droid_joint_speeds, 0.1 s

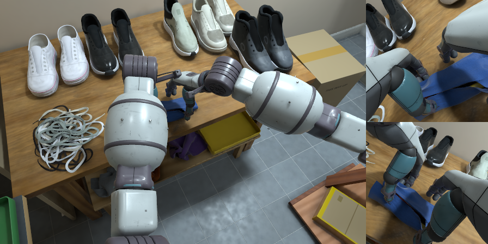R joints 53 20 -45 84 24 -60 42, 802 -12 803, 1 21 -98, 100 8 3, 98, tips 22 -1 153, 30 117 155, 6 117 155. L joints 57 10 -30 70 19 -79 20, 829 86 793, -25 2 -97, -97 7 25, 51, tips 21 -21 153, 30 -92 155, 6 -93 154. Torso joints 521. Base. Camera 310 221 1495, 50 -25 -83, -43 -90 1

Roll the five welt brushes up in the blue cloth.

[-0.04, -0.01, -0.01, -0.06, -0.03, 0.09, -0.01, 0.18, 0.000, 0.000, 0.000, 0.000, 0.000, 0.000, 0.000, 0.000, 0.000, 0.00, 0.00, 0.00, 0.00, 0.00, 0.00, 0.00, 0.60, 0.000, 0.000, 0.000, 0.000, 0.000, 0.000, 0.000, 0.000, 0.000, 0.000, 0.000, 0.000, 0.00]
